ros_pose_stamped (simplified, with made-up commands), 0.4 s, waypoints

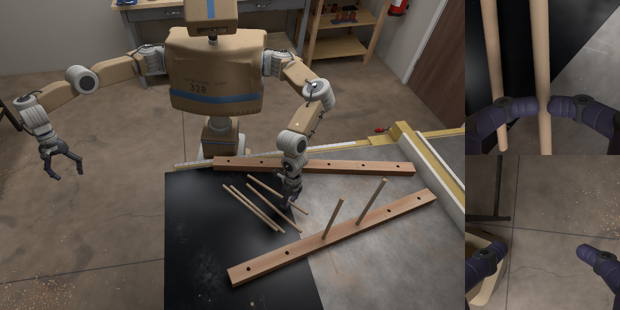R 525 -481 145, 24 17 -96, 32 -94 -9, 65, tips 0 -41 146, 0 41 147. L 498 343 26, 7 7 -100, -81 59 -1, 4, tips 0 11 128, 0 -9 129. Base. Camera 1113 210 987, -66 -9 -75, -11 99 -2
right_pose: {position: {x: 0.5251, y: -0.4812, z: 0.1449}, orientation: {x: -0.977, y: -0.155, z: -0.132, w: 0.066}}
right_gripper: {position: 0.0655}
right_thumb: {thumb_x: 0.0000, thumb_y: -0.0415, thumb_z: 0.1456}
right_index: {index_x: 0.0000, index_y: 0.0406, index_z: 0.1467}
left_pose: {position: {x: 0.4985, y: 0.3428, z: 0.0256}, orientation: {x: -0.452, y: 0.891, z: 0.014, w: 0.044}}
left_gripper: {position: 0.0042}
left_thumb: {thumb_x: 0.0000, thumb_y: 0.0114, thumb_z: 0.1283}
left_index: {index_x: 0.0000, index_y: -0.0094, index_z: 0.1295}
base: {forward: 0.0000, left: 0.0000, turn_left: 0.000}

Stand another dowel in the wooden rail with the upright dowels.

right_pose: {position: {x: 0.5251, y: -0.4813, z: 0.1449}, orientation: {x: -0.977, y: -0.155, z: -0.133, w: 0.066}}
right_gripper: {position: 0.0658}
right_thumb: {thumb_x: 0.0000, thumb_y: -0.0416, thumb_z: 0.1456}
right_index: {index_x: 0.0000, index_y: 0.0409, index_z: 0.1467}
left_pose: {position: {x: 0.5622, y: 0.3312, z: 0.0821}, orientation: {x: -0.576, y: 0.807, z: -0.115, w: 0.070}}
left_gripper: {position: 0.0000}
left_thumb: {thumb_x: 0.0000, thumb_y: -0.0050, thumb_z: 0.1169}
left_index: {index_x: 0.0000, index_y: 0.0166, index_z: 0.1098}
